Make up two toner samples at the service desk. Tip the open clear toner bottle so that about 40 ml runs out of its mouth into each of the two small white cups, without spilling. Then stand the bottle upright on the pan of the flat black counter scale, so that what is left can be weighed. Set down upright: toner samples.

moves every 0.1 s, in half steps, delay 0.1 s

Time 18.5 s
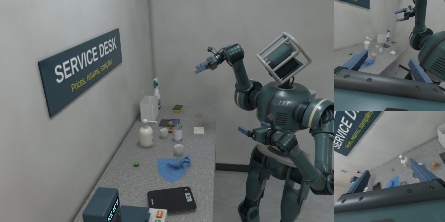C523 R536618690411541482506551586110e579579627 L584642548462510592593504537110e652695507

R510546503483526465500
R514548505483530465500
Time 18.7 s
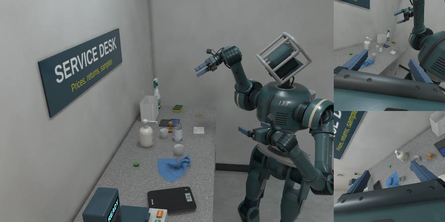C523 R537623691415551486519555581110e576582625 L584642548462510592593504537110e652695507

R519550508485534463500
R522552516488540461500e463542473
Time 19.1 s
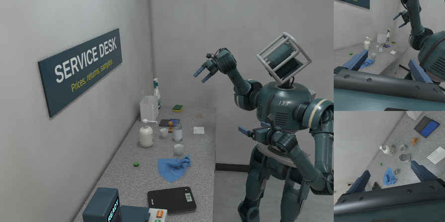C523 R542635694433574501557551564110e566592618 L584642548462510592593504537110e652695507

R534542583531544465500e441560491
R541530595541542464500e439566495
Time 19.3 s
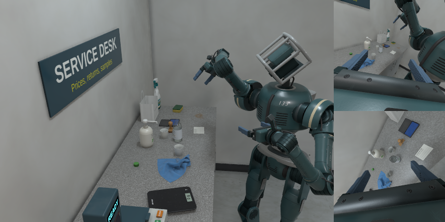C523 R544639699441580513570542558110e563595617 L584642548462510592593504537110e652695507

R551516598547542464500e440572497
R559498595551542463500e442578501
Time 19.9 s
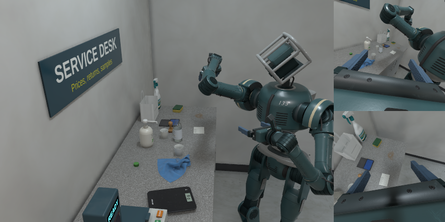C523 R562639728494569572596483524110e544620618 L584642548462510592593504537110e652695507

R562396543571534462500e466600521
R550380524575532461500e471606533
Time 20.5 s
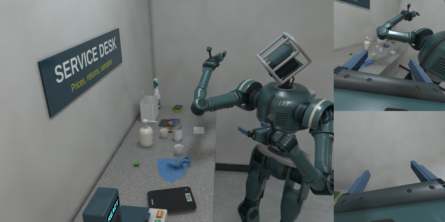C523 R578603736538488592577450461110e535652628 L584642548462510592593504537110e652695507

R455364400588512452500
R431380378590508450500
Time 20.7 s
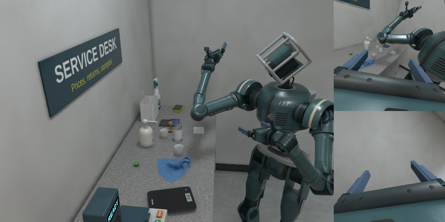C523 R577587729539455580566454441110e535663633 L584642548462510592593504537110e652695507

R411406357590506448500
R392436343589502444500
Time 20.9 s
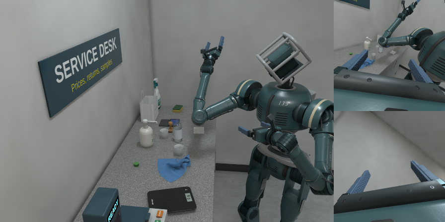C523 R570573716530425559556464426110e536673639 L584642548462510592593504537110e652695507

R376470330589500440500
R377502332589508438500
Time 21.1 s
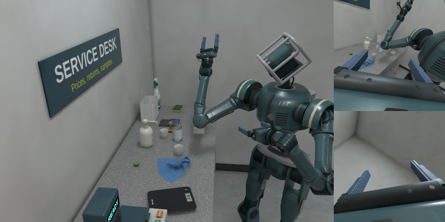C523 R559566699513406531549479416110e539683647 L584642548462510592593504537110e652695507

R419514379580540449500e528536614
R486502453566580472500e506488614
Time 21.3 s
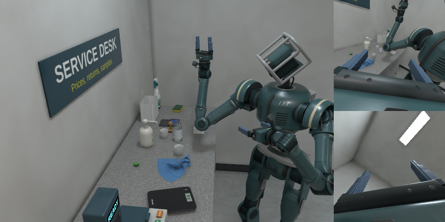C523 R545565681491400499545497411110e544691657 L584642548462510592593504537110e652695507

R536484503558606495500e496458615
R554476521555612505500e498444617
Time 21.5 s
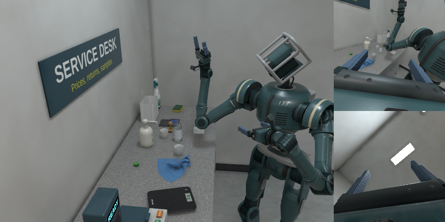C523 R542566674477405479520516403110e545691669 L583642548462510592593504537110e652695507

R556476525551610507500e506436610
R550482520551604506500e513434603
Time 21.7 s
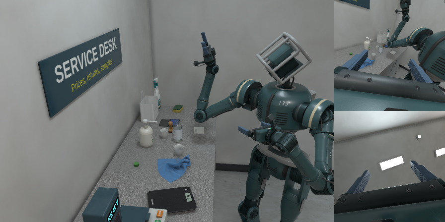C523 R548563676468410472479536409110e545685681 L584642548462510592593504537110e652695507

R504500482555582491500e527444596
R434530434557542467500e540464585
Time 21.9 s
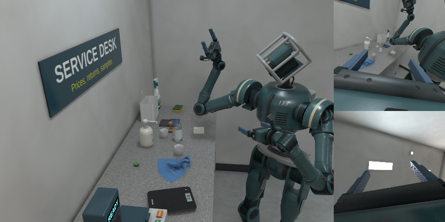C523 R553562678458414470447550431110e546678692 L584642548462510592593504537110e652695507

R385564404552510447500e542478565
R376590399547498440500e539480555
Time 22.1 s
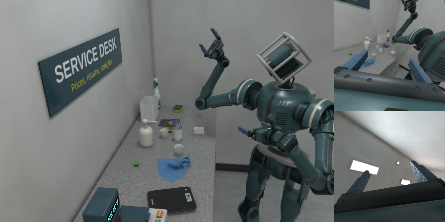C523 R547564672443427463442568455110e550673702 L584642548462510592593505537110e652695507

R387608406545498438500e535474549
R398622417547498438500e532466545
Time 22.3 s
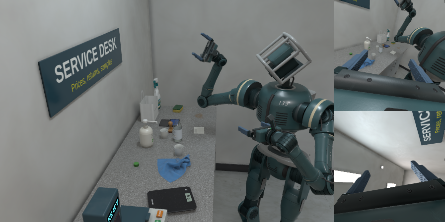C523 R534573661429448452459585468110e554672707 L583642548462510592593504537110e652695507

R411634428545500438500e525462538
R424646439545502438500e521458532
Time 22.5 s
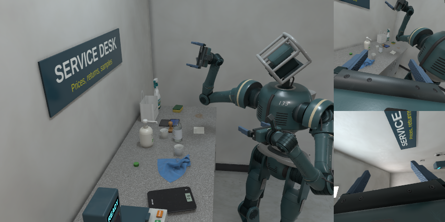C523 R521589651419481444485598488110e559666714 L584642548462510592593504537110e652695507

R439652451545502440500e516452525
R454656460545502442500e512452521
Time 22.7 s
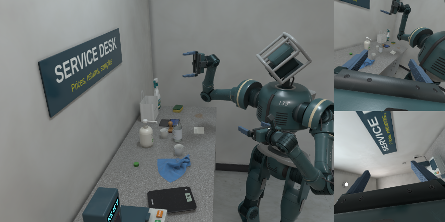C523 R515600646417501444501600501110e560664716 L584642548462510592593504537110e652695507

R469662467549504443500e505442516
R485674467557506447500
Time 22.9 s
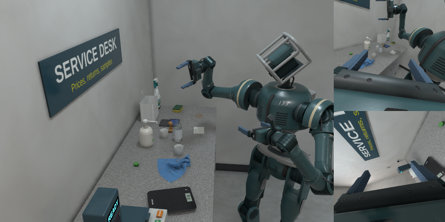C523 R509617641420528447523596517110e561659718 L584642548462510592593504537110e652695507

R500690474568506448500
R515690491570506454500
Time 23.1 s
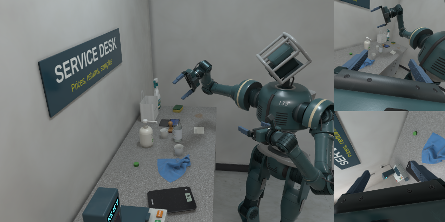C523 R507635638427554457541584535110e561652719 L584642548462510592593504537110e652695507

R529684515572508455500
R541668536573508461500e464426461
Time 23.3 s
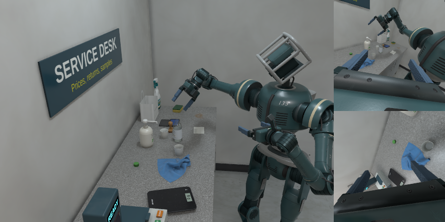C523 R508656636438575476556563554110e559643717 L584642548462510592593504537110e652695507

R547650556571506466500
R554632569571504467500
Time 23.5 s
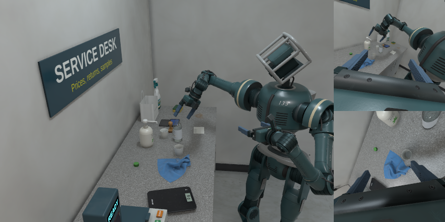C523 R512674640449586500565538565110e555634713 L584642548462510592593504537110e652695507

R555608581570504472500
R558588587568502476500
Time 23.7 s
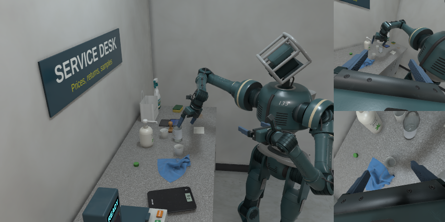C523 R519692649462588530570506571110e548627704 L584642548462510592593504537110e652695507

R556568589564500480500
R550548588561498483500e464482433
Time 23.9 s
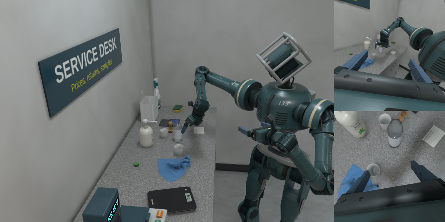C523 R524699656468583546570488570110e546625700 L584642548462510592593504537110e652695507

R546534586559496485500e466488429
R539518581555494487500e468496431
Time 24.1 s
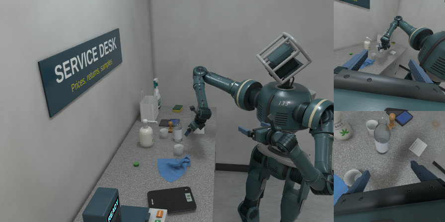C523 R529704666473572564568467566110e542623693 L584642548462510592593504537110e652695507

R531508572551492491500e470504432
R511500553537490505500e478504436
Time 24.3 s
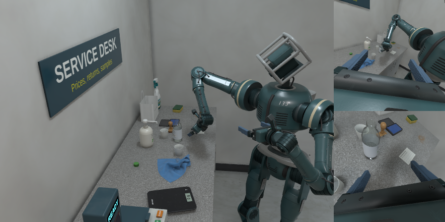C523 R534707675474558577565451559110e539623686 L584642548462510592593504537110e652695507

R488500527516490523500e485494447
R470500505497492532500e494482458
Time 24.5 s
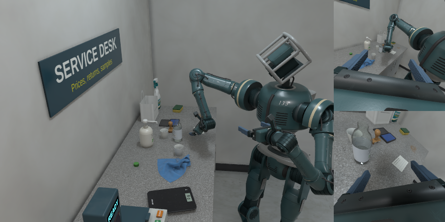C523 R535707681471546584563443553110e536623679 L584642548462510592593504537110e652695507

R463500489485494533500e499478470
R462500483481494532500e502476478
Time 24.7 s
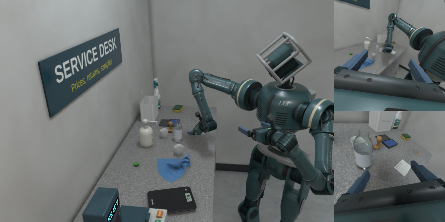C523 R531707681461542582569454556110e535621673 L584642548462510592593504537110e652695507

R464498481479494530500e504478482
R468498483480496526500e505480486
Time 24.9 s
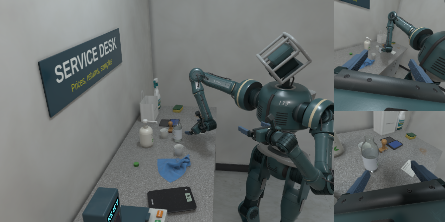C523 R528707680456543579571464560110e535619672 L584642548462510592593504537110e652695507

R470496483482496522500e505482486
R475498486484496520500e505484486
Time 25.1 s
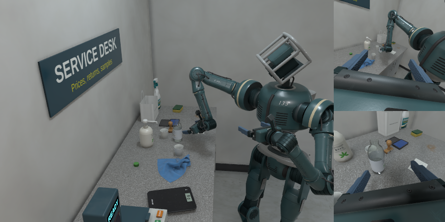C523 R525707678450544575574475563110e536617670 L584642548462510592593504537110e652695507

R479498486485496517500e503486492
R481496488487496513500e505488491
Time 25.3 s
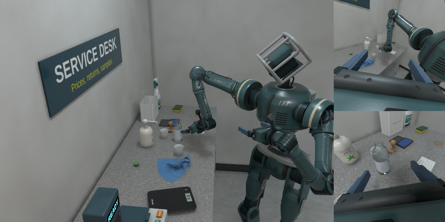C523 R522707677446545571574485565110e536615668 L584642548462510592593504537110e652695507

R483496489489496511500e503488492
R489498493491498509500e503492492
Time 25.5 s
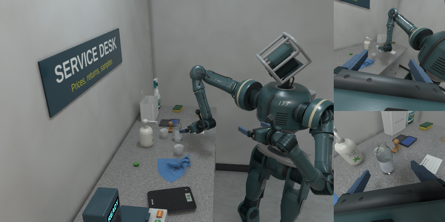C523 R520706675443545568574492567110e537614668 L584642548462510592593504537110e652695507

R491498495493498507500e503494494
R494498497496498504500
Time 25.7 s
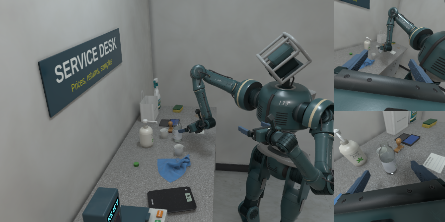C523 R518706674441545566573497568110e537613667 L584642548462510592593504537110e652695507

hold
hold
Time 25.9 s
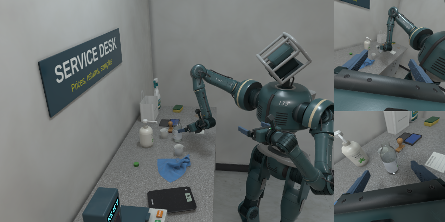C523 R518706674439545565573500568110e537613666 L584642548462510592593504537110e652695507

R493506507500500500493
R483512518500500500486e499516528
